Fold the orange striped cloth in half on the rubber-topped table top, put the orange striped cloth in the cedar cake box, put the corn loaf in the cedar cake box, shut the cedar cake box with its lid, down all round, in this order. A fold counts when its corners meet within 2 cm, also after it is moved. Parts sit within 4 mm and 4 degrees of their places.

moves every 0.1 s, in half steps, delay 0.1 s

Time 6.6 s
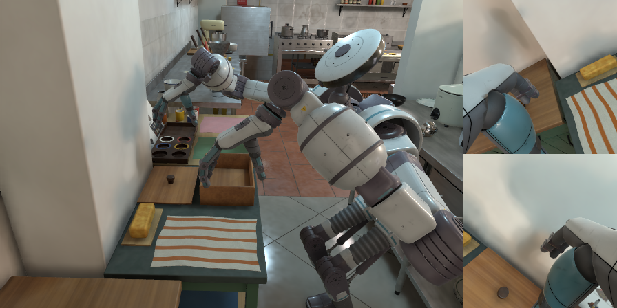C525 R451613558500600501401500484119t521486652i530630654m506630655e508604665 L504604437500600500599500516119t522514652i530370654m506370654e606612381

hold
R500496500 L500496500
R500488500e496508491 L500488500e493500503
R502478500e495510487 L502478500e491496504
R502470498e497500485 L500470500e491486504
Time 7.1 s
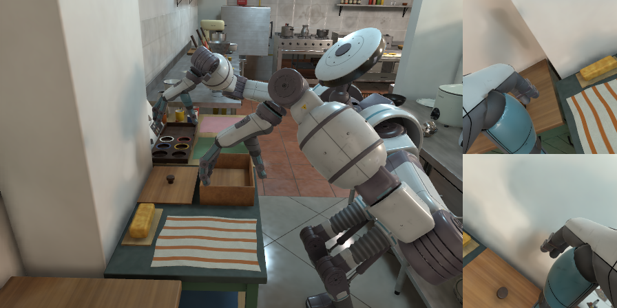C525 R451611558500600501401500484119t521486652i530630654m506630655e508604664 L504602437500600500599500515119t522514652i530370654m506370654e606612381

R500462500e497490485 L502462500e491476504
R500450500e497482485 L500452500e487472505
R500446500e495478483 L500444500500500502500e480472508
R500452500500500502500e499476485 L500452500e487474505
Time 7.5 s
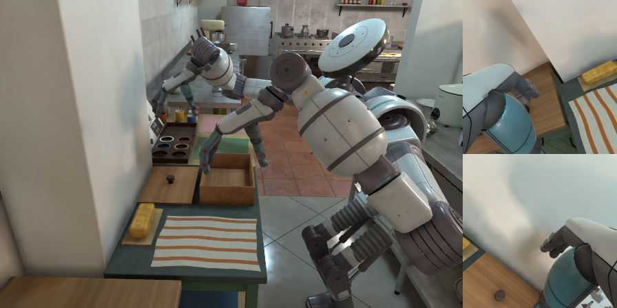C525 R451602558500600500401500484119t521486652i530630654m506630655e507603661 L504593437500600500599500516119t522514652i530370654m506370654e603607382

R500462500e502478490 L500462500e493472505
R500458500e502472490 L500458500e493466505
R500456500e502468490 L500458500e495464505
R500456500e502466490 L502454500e495462505
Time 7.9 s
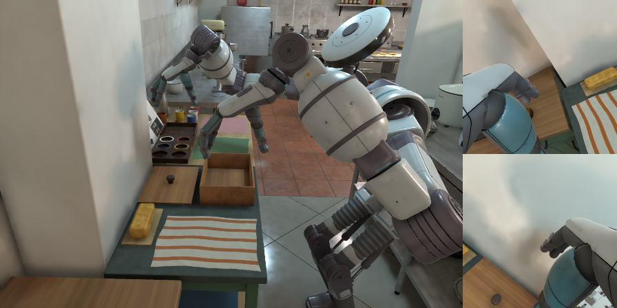C525 R451592559499600500401499484119t521486652i530630654m506630655e507597658 L504583437499600500599501516119t522514652i530370654m506370654e601601384

R500454500e502464490 L500452500e495460505
R500452500e502462490 L500452500e495460505
R502454500e502464492 L500454500e497460504
R502460500e504468493 L500460500e499466504
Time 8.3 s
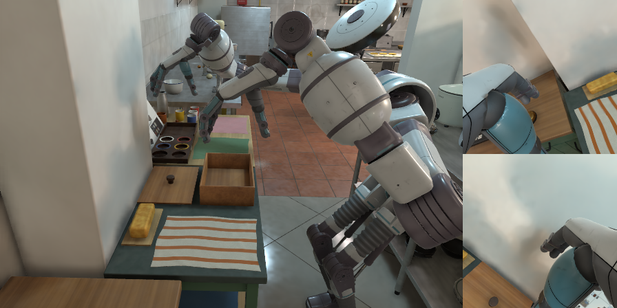C525 R451582559499600500401499484119t521486652i530630654m506630655e507589657 L505573437499600500599501516119t522514652i530370654m506370654e600593385

R500458500e504466493 L502460500e499464504
R500458500e505464493 L502458500e501462504
R500456500502500502500e505462493 L500456500e501460504
R500456500e507462493 L500456500500500502500e503458505
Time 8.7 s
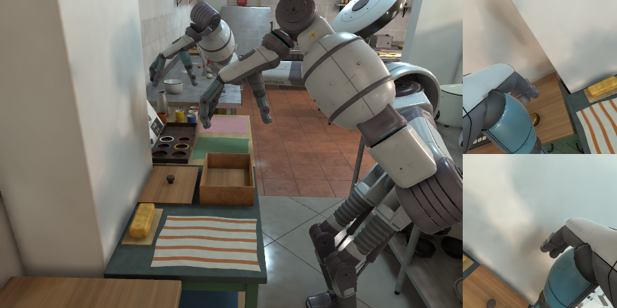C525 R451573559499600500401499484119t521486652i530630654m506630655e508582655 L505564437499600500599501515119t522514652i530370654m506370654e599584385

R500454500e508460491 L500454500e503458505
R502456500e509460494 L502456500e505456505
R502456500e511462494 L502456500e505456505
R500456500e512462492 L500458500e505458507
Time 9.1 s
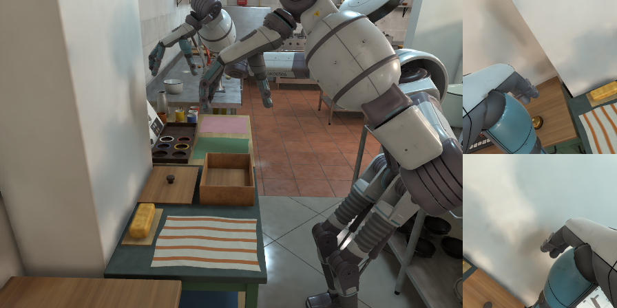C525 R451563559498600501401499484119t521486652i530630654m506630655e510574654 L505555437498600500599502516119t522514652i530370654m506370654e600575386

R500458500e514462493 L500458500e507456507
R500462500e516466491 L500462500e507458507
R498470500e518470491 L498468500e509462508
R498478500500500498500e520472492 L498476500500500498500e513464509
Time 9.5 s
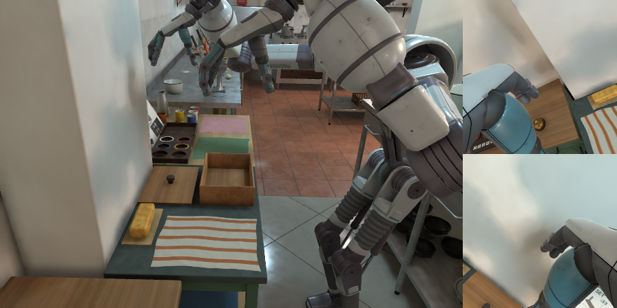C525 R451554559498600501401499484119t521486652i530630654m506630655e513566652 L505546437498600500599502515119t522514652i530370654m506370654e601566388

Re516488491 L496490499e509478508
R496504499 L496502499e501496506
R496512499500500498500e500516492 L496508501500500498500
hold
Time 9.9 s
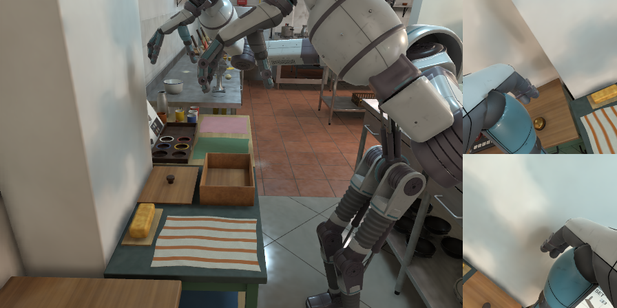C525 R451554559500600501401500484119t521486652i530630654m506630655e516563650 L505545437500600500599500516119t522514652i530370654m506370654e603562389

hold
R502494500
R504496501t500501500i500499500m500499500 L504496501t500499500i500501500m500501500
R510506492500490498500t500504501i500496501m500496500 L504508499498510500500t500496501i500504501m500504500
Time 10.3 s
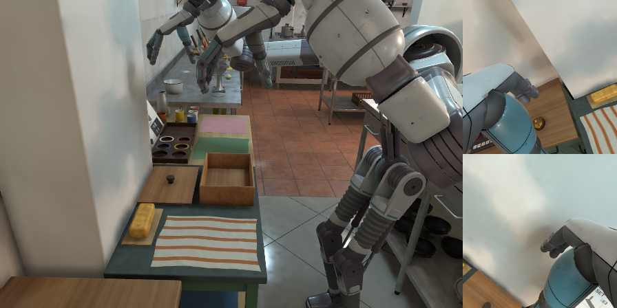C525 R450554559500600501401501484119t521486652i530630654m506630655e516564649 L504545437500600500599499516119t522514652i530370654m506370654e602562390

R518520481503478496500t500507501i500493501m500492500 L504524501499524496500t500493501i500507501m500508500
R533540468506462491500t500509501i500491501m500490500 L508546502498542489500t500491501i500509501m500510500
R548552455507446487500t500510500i500490500m500489500 L512566502497560485500t500490500i500510500m500511500
R558564444507436485500t500511500i500490500m500489500 L518580504495574483500t500489500i500510500m500511500
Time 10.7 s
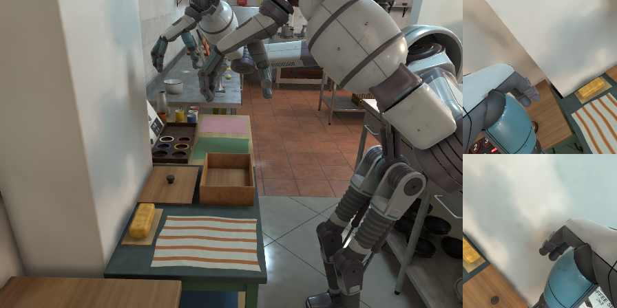C525 R456560554504600504407506464105t522495653i530620655m506621654e516567649 L506552438505600498600494493106t522505653i530380655m506379654e605564389

R563570441507430483500t500502500i500501500m500499500 L518586504495580483500t499498500i500499500m500501500
R563574439509428484500t500511501i500494501m500496500 L518588504493580482500t500489501i500506501m500504500
R563578439513428486500t500503500i500498500m500498500 L517590506491578484500t500497500i500502500
R563580439515430489500t500504500i500498499m500495500 L519590508488576487500t500496500i500502499m500505500
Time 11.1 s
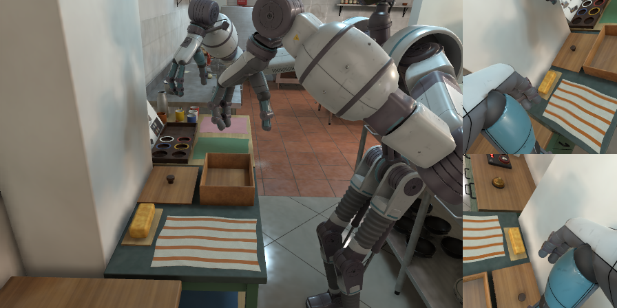C525 R470575542510598516438519424089t522505654i530614655m506615654e516575645 L510571438514598487578481440089t521495654i530386655m506385654e608570389

R565582442516432491500i500499499m500497500 L521592508486574489500i500501499m500503500
R567582442516434493500t500503500e495524454 L521590506484574491500t500497500
R566584444515434495500t500514500i500492501m500495500 L521590506484574491500t500486500i500508501m500505500
R564584446515436497500t500499500i500498500m500499500 L523590507483572494500t500501500i500502500m500501500
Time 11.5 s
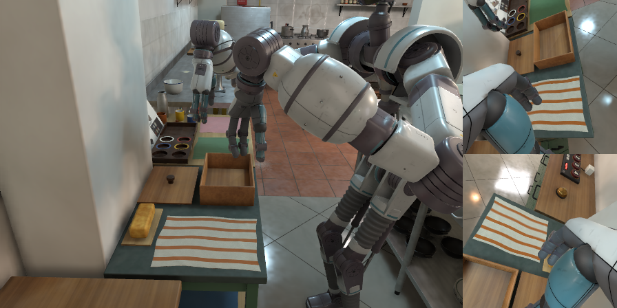C525 R483593531503595532483532407083t522507653i530611654m506611654e515581635 L514590439509595469533468411084t522493653i530389654m506389654e606577391

R564588446516438499500 L523592507484572497500t500504500
R564586448516438501500 L524592505484570501500m500498500
R563586449516438503500 L524592505485568503500
R563588451515440505500 L524592503485566505500
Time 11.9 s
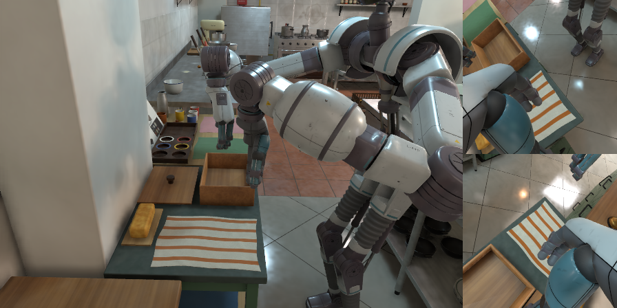C525 R496612520485590541526543414083t521506654i530610655m506610654e515587624 L518610439490590458484457411083t521494654i530390655m506390654e608582392

R562590453515440507500 L524592503485568505500
R560590455513440507500 L524592503486568507500
R560592455511442508500 L522594500488566508500
R560592457508444510500 L523592498490564510500
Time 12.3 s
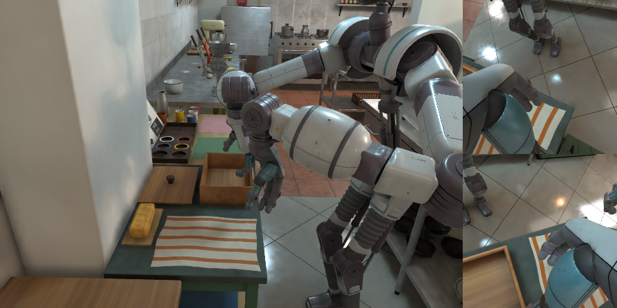C525 R508631510462584538557554438084t521506653i530610655m506610654e516593613 L522630440465584460447446434084t521494654i530390654m506390654e615585391

R557594460508444512500e508520461 L523592498491562513500
R557594462505444513500 L523592498493562513500
R557592462505444513500 L521594498495562513500
R554590464504448511500 L519590496495560513500
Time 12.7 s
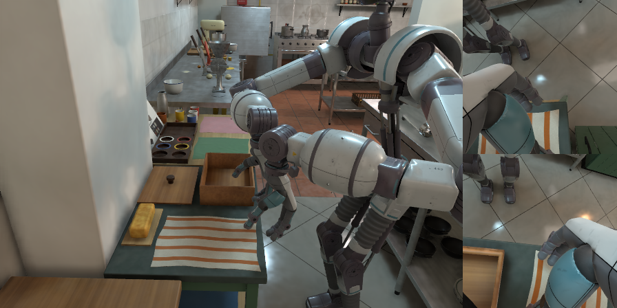C525 R520651501441578523571563469084t522506653i530610655m506610654e518598604 L525651440443578476429438468084t521494654i530390654m506390654e626585389

R548584465504450511500 L517584495497556514500
R538568473504460509500 L513566496498544510500
R528548481503472507500 L511548498498532508500
R514526491500484502500 L504524499499518504500
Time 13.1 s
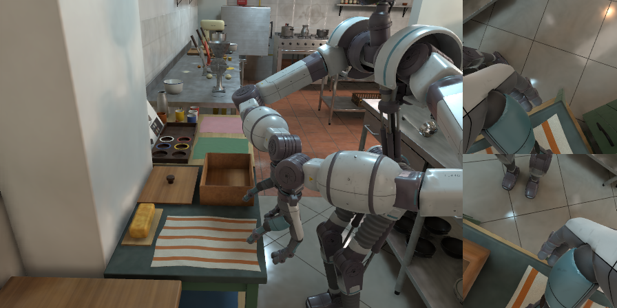C525 R529667494431572504572569496084t522506653i530610654m506610654e521603596 L528667441431573497428431497084t521494654i530390654m506390654e635583387

R506512499 L502510500
hold
R500500500500500500500 L500500500500500500500
Lt500501500i500499500m500499500
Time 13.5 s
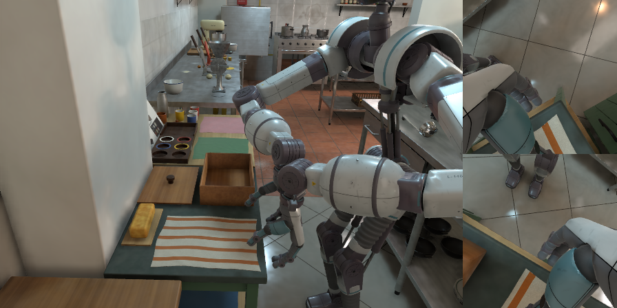C525 R530669493430572501572570499084t522506653i530610654m506610654e522604595 L529669441430572501428430501084t521494654i530390654m506390654e637582387

R496510499 L496514499t500503500i500497500m500497500
R491526502 L490532500
R493546505 L490548500
R495558503 L494556501
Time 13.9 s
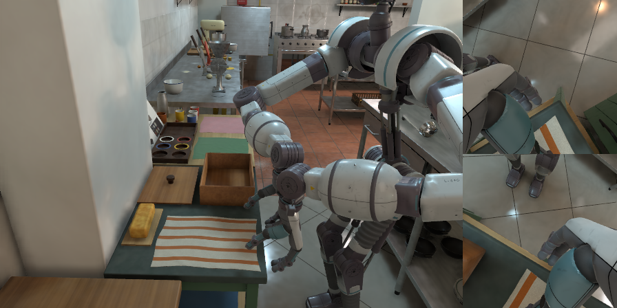C525 R529673493430572501572570499084t522506653i530610654m506610654e522605595 L528673441430572501428430501089t521497654i530388655m506387654e636584388

R500558502 L500556500e492522509
R502550498 L502550500e493518507
R500538500 L500538498
R500530500 L500530500
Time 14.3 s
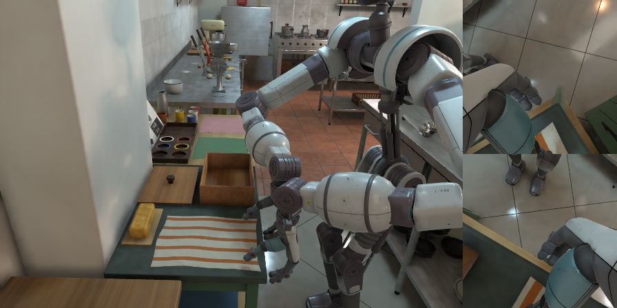C525 R529685493430571501571570499084t522506653i530610654m506610654e525609596 L527685441430572501428430501089t521497654i530387654m506387654e634589390

R500516500 L500518500
R500508500t500501500
hold
R496504501t499504500 Lt500499500
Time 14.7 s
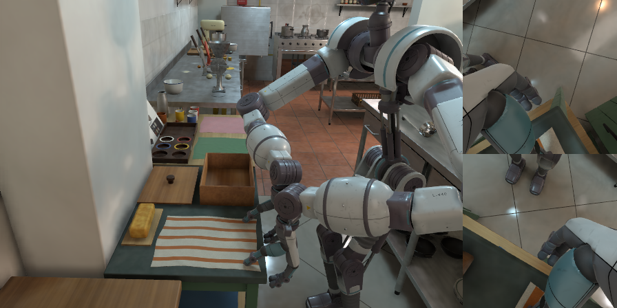C525 R529687493430571501571570499087t522503653i530610654m506610654e526611595 L527688441430572501428430501090t521498654i530387654m506387654e634591391

Rt499505500
Rt499506500
hold
Rt500507501 L498500500t500498499
hold
Rt500508501 L498500500
Lt500499500
Rt500508501
Rt500509501 L498502500
L498504500t500499501
